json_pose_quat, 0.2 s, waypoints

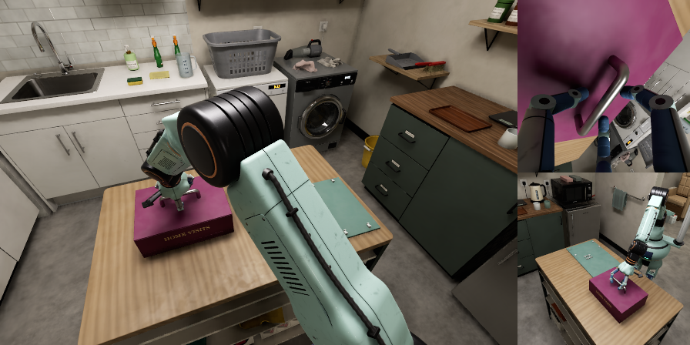R 657 65 130, 45 -13 -89, 86 -22 46, 54, tips 0 -34 146, 31 18 147, -31 18 147. Base. Head -34 41. Camera 38 162 724, 62 -42 -66, -57 -82 0
{"arm": {"position": [0.657, 0.065, 0.130], "rotation": [0.193, 0.767, 0.596, 0.141], "gripper": 0.054, "thumb": [0.000, -0.034, 0.146], "index": [0.031, 0.018, 0.147], "middle": [-0.031, 0.018, 0.147]}, "base": [0.000, 0.000, 0.000], "head": [-0.601, 0.721]}

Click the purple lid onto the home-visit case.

{"arm": {"position": [0.653, 0.066, 0.137], "gripper": 0.058, "thumb": [0.000, -0.039, 0.147]}}
